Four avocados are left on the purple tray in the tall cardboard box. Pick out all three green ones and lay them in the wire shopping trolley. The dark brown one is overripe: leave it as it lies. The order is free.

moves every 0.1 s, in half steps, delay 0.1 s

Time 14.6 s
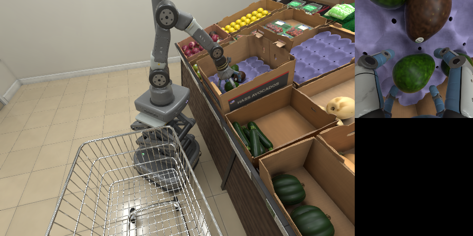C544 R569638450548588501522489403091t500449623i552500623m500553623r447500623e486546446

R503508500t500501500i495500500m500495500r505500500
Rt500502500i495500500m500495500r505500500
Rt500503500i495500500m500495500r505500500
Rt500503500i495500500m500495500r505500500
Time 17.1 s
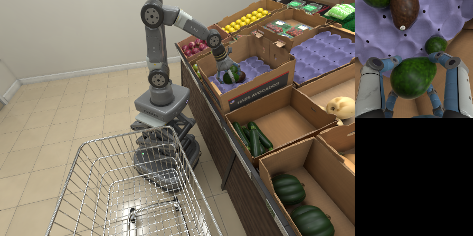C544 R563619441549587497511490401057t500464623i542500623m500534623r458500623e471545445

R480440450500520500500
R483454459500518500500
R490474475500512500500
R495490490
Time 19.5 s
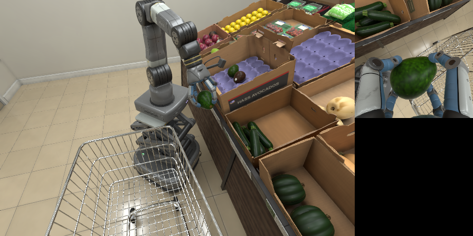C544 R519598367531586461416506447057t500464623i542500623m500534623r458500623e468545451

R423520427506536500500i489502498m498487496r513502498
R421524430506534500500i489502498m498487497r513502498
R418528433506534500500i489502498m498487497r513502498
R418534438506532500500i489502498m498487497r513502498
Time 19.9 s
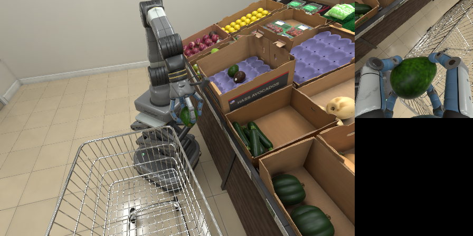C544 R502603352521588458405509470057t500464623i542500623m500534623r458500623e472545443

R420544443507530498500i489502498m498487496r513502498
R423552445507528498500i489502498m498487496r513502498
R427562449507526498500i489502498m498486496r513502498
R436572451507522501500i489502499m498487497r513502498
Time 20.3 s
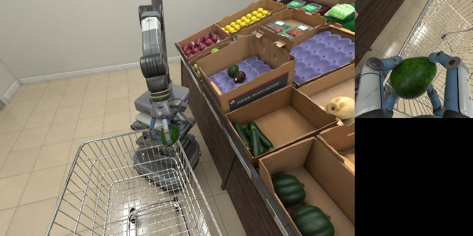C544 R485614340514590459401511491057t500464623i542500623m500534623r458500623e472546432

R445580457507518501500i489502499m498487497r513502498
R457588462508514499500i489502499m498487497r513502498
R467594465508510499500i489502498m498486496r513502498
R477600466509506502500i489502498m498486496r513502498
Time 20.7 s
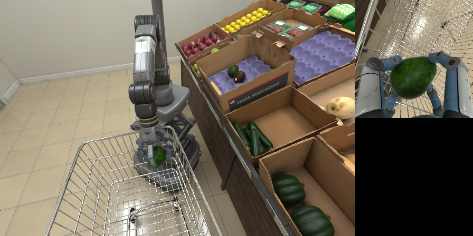C544 R474632331510593463401512504057t500464623i542500623m500534623r458500623e471550417

R484602470507504504500i489502498m498486496r513502498
R491602471507502504500i489502498m498486496r513502498
R497602473506500502500i489502498m498486496r513502498
R503604476506498502500i489502498m498486496r513502498
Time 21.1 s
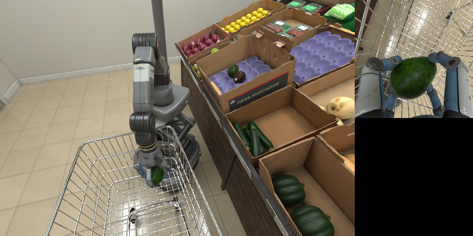C544 R471654324507595469401510507057t500464623i542500623m500534623r458500623e469560401

R507604477507498504500i489502498m498486496r513502498
R513604477507496504500i489502498m498486496r513502498
R516602479506494502500i489502498m498486496r513502498
R519598482506494502500i489502498m498486496r513502498
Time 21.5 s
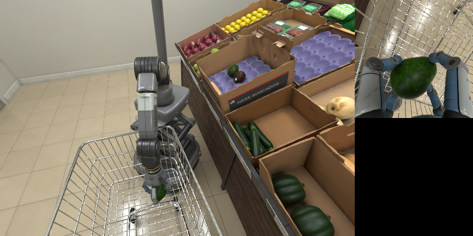C544 R473677319505597474400507506057t500464623i542500623m500534623r458500623e470575388

R520590483504494504500i489502498m498486496r513502498
R519580488504494504500i489502499m498486497r513502498
R516568490503494503500i489502499m498486497r513502498
R511552494501496501500i489502499m498486497r513502498
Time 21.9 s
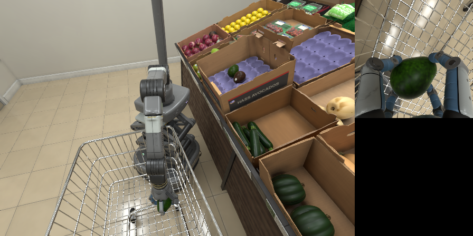C544 R477696316504598479400504502057t500464623i542500623m500534623r458500623e473592379

R508538497500496500500i489502498m498486496r513502498
R504520498500498500500i489502498m498486496r513502498
Ri489502498m498486496r513502498
Ri489502498m498486496r513502498
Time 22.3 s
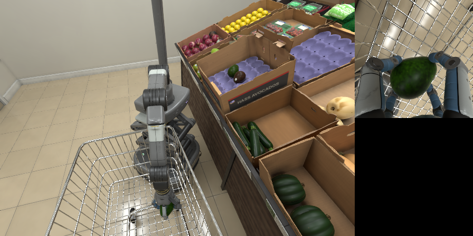C544 R478704315504598480400504500057t500464623i542500623m500534623r458500623e474601377

Ri489502498m498486496r513502498
Ri489502498m498486496r513502498
Ri489502498m498486496r514502498
R500496503i489502498m498486496r514502498
Ri489502498m498486496r514502498
Ri489502498m498486496r513502498
Ri489502498m498486496r513502498
Ri489502498m498486496r514502498
Ri489502498m498486496r514502498
R501504501i489503498m498486496r514502498
R503522500i489503498m498486496r514503497
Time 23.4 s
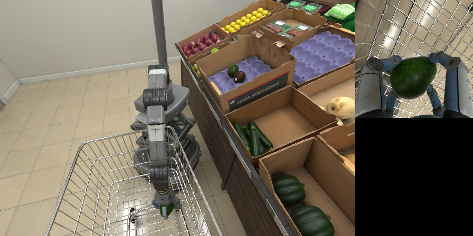C544 R478704315504598480400504500057t500464623i542500623m500534623r458500623e474601377

R503534500500498500500i489503498m498486496r514503497
R503536500i489503498m498486496r514503497
R503530500i489503498m498486496r513503498
R503522500501500501500i489503498m498486496r513503498
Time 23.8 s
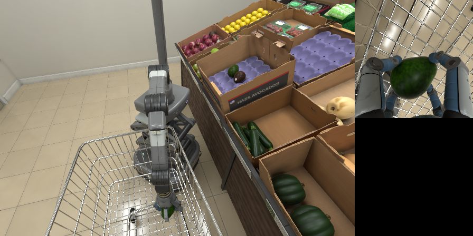C544 R479711315504598480400504499057t500464623i542500623m500534623r459500623e474607376

R500514500t500503499i495501499m499493498r507501499
Rt500501500i500500501m500499500r501500500
Rt500498500i502500500m500502500r498500500
R500498500t500496500i504500500m500504500r496500500
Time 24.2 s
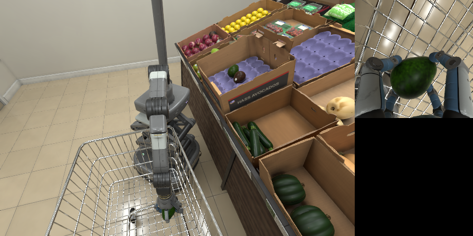C544 R479714315503598481400503499059t500463623i544500623m500536623r457500623e475611376

Rt500488500i510500500m500514500r490500500
R499498501t500485500i513500500m500518500r487500500
Rt500489500i509500500m500513500r493500500
Ri502500500r498500500
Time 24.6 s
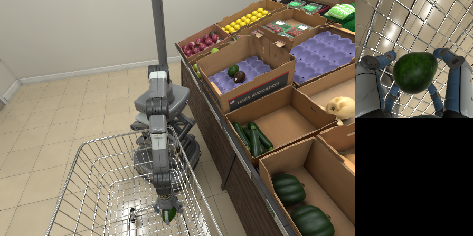C544 R479714315503598481400503499087t500450623i554500624m500550624r447500623e475612376

Ri498500500
hold
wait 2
R499476504
R496452507499502499500
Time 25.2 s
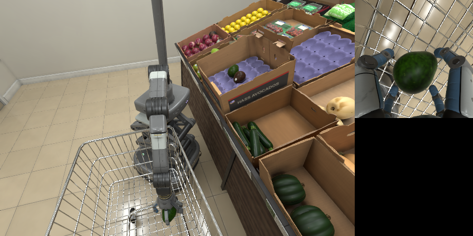C544 R479714315503598481400503499092t500447623i554500624m500553623r447500623e475612376

R489430509497504497500
R484414512498506496500
R480400514498510496500
R478392515500512494500
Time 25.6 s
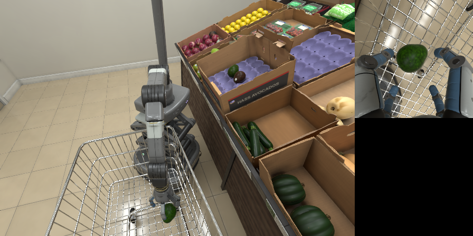C544 R477698316505598479400505502092t500447623i554500624m500553623r447500623e473597378

R477390517500512494500t500504500i494500500m500494500r506500500
R478390518498512493500t500502500i498500500m500498500r502500500
R481390518497512495500t500504500i496500500m500495500r505500500
R484390521497512495500t500499500i501500500m500501500r499500500
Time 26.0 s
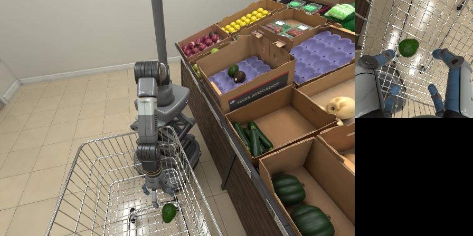C544 R472675320507597476401510511087t500449623i551500624m500550623r450500623e470578386

R489392522497510495500t500499500
R493390523497508495500
R500390524497508495500
R510392525497506495500
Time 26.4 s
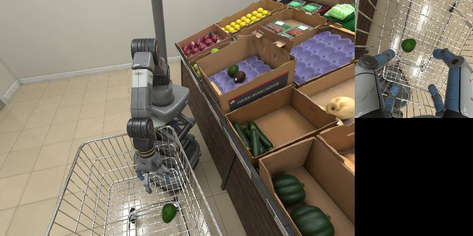C544 R471651324509596472403514518088t500449623i551500624m500550623r449500623e469563398

R521396527497502495500
R532400531496498496500
R545406534494494498500
R556412536494492498500
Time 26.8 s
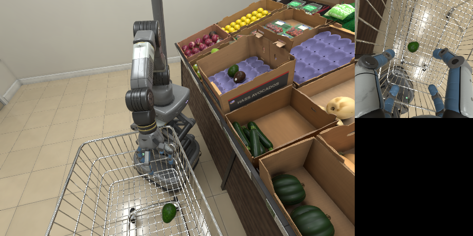C544 R476629330512594469403518518088t500449623i551500624m500550623r449500623e470553411

R565420539494488498500
R572430542496486499500
R578440548496484499500
R581448550494480498500
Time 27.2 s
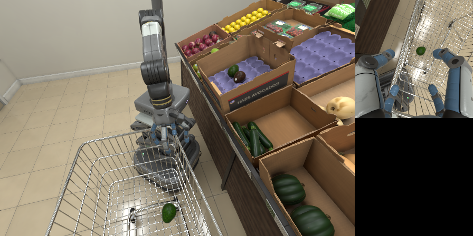C544 R491613339515593466402519509088t500449623i551500624m500550623r449500623e473548424

R583456554493478499500
R584462559493478499500
R583470563494476498500
R582474567494476498500
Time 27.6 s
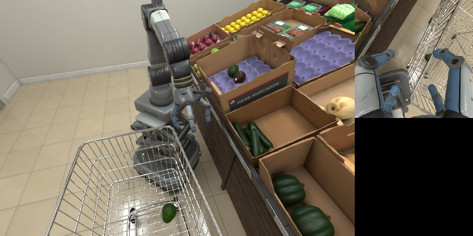C544 R510604351521591463402519492088t500449623i551500624m500550623r449500623e474545435

R579478570494474498500
R577482573496474499500
R574484576497474497500
R570488581496472496500
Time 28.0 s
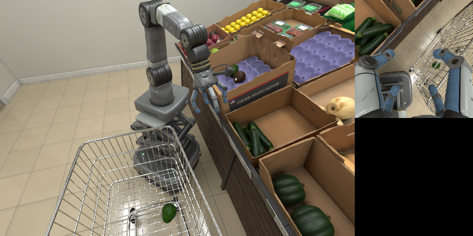C544 R527600366528589464406519473088t500449623i551500624m500550623r449500623e473545443

R566488585496472496500
R563490588497472497500
R559494590497472497500
R557496593498470496500
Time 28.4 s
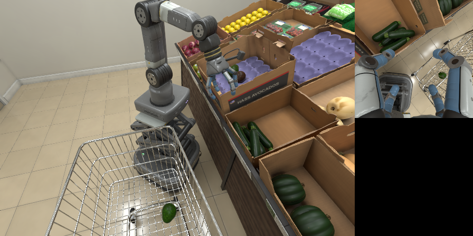C544 R542597385537587467413519454088t500449623i551500624m500550623r449500623e469545447

R551496596500470494500
R548498596500472494500
R544502598500472494500
R543506599501472496500
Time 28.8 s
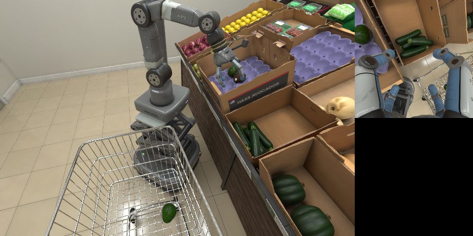C544 R553597406545585474426520436088t500449623i551500624m500550623r449500623e465545448

R543512597504476496500
R544520595507480495500
R551530585511486494500
R555540573515492495500
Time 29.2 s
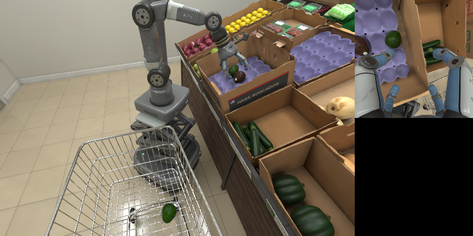C544 R563600427552584484437524426088t500449623i551500624m500551623r449500623e465545446

R554546553517498496500
R552546535514504496500
R544542520511504496500
R532534509508504499500
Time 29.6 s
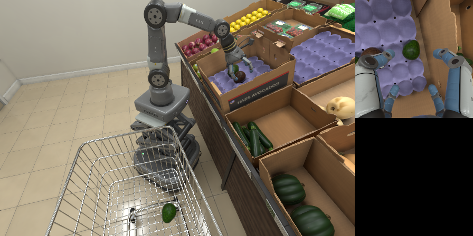C544 R575610438553584492438533429088t500449623i551500624m500551623r449500623e476545445

R516518503
R503506500501500499500
hold
hold
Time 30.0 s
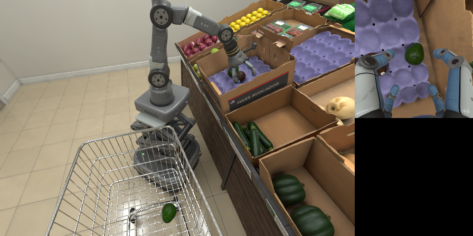C544 R578614439554584494437535430088t500449623i551500624m500551623r449500623e482545445

R499496499
hold
R504506498
R514522499
R524538497
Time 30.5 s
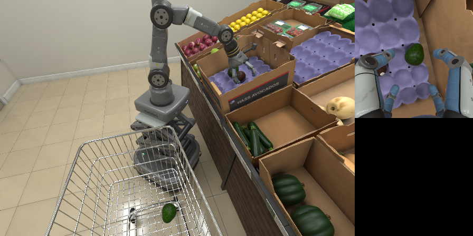C544 R579615439554584494438535430088t500449623i551500624m500551623r449500623e482545445

R530550497499500501500
R531552495
R530548497
R524540497t500505500i496500500m500496500r505500500
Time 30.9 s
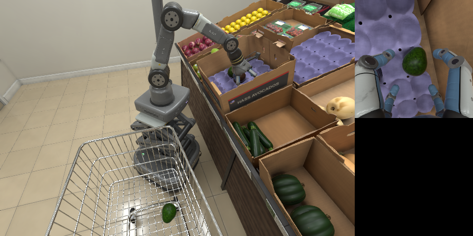C544 R586626438553585494437534430088t500449623i551500624m500551623r449500623e492548444

R520532496
R514526496i496500500m500496500r505500500
R511520496t500503500i496500500m500495500r505500500
R507510498t500504500i495500500m500495500r505500500
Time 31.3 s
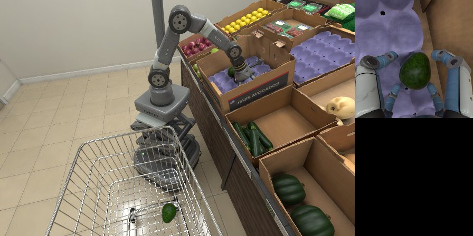C544 R590634438553585494437534430080t500454623i548500624m500547623r454500623e499551444

R501502499t500504500m500495500r505500500
Rt500505500i495500500m500495500r505500500
Rt500505500i495500500m500495500r505500500
Rt500505500i495500500m500495500r505500500
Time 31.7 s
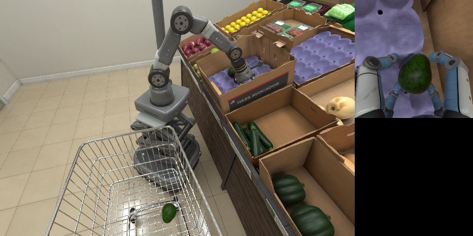C544 R591635438553584494437534430069t500459623i542500624m500541623r459500623e501551444

Rt500505500i495500500m500499500r505500500
Rt500505500i495500500r505500500
Rt500505500i494500500r500500499
Rt500505500i494500500r499500500
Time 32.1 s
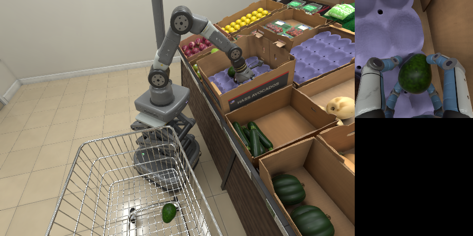C544 R591635438553585494437534430062t500465623i537500624m500540624r463500623e501551444

Rt500505500i499500500
Rt500505500i500500499
Rt500505500
Rt500505500
Rt500501499i497500499m500497499r503500499
